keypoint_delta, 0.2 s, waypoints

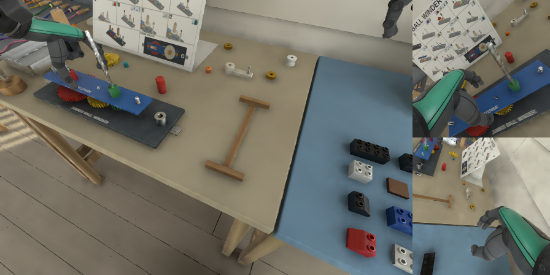R 342 152 331, -5 100 -4, -59 0 81, 44, tips 15 17 124, 24 76 125, 6 76 125, -10 41 66, -21 39 59. L -279 271 398, 4 100 -3, -45 -1 -89, 70, tips 15 -4 124, 24 -89 125, 6 -89 125, -10 -40 63, -22 -40 56. Base. Head 0 34. Camera 354, 0 79 61, 100 0 0

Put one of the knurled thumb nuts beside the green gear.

R468531538502501507503500496t500501500i500500500r500500499l499500499 L492452517499501496503501505t500500500i500500500m500500500r500500503l500500502 B500500500
